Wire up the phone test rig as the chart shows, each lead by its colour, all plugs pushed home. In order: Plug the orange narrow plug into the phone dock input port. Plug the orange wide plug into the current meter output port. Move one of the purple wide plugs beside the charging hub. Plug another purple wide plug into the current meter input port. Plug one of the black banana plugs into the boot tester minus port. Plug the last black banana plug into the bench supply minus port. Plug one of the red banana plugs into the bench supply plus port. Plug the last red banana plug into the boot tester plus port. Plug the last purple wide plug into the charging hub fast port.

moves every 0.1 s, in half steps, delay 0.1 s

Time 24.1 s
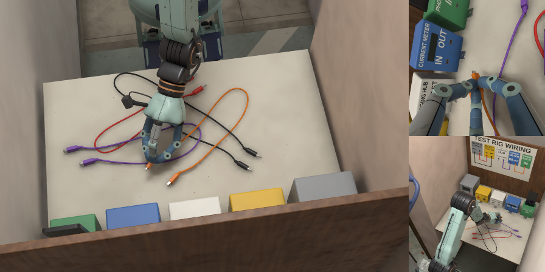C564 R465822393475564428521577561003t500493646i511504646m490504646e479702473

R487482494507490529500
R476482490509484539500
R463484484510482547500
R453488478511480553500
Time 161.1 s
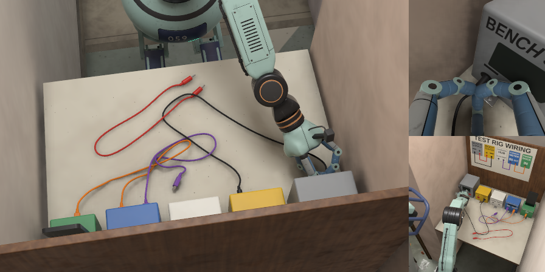C564 R562825382554561442417528452000t500490633i504503629m491506634e495735480

R502502479
R502502479
hold
R502502479
hold
Rt500519485i483490483m524485476
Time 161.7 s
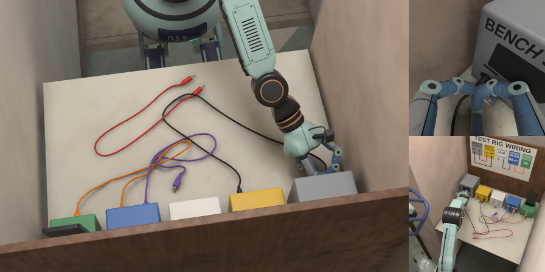C564 R562825381554561442417528452000t500490633i503502629m491506633e495736480

R502502477t500520484i482490481m525485474
R503502473m526485473
R503502471i482489481
R503502469
hold
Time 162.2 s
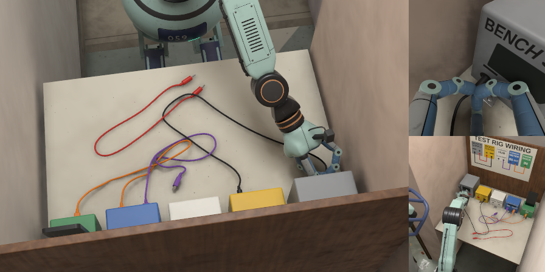C564 R562825381554561442417528451001t500489633i503502629m491505633e495736479

hold
R503502483
R501502496
R499502504
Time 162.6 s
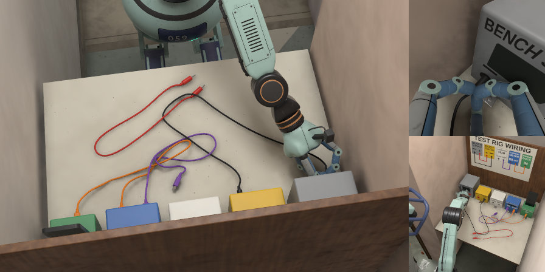C564 R562825381554561442417528452000t500489633i503501629m491505634e495735480

R498502511500502500500
R497502509m526484472
Rt500519485i483490483m524485475
R499500504t500521483i481489480m525483472
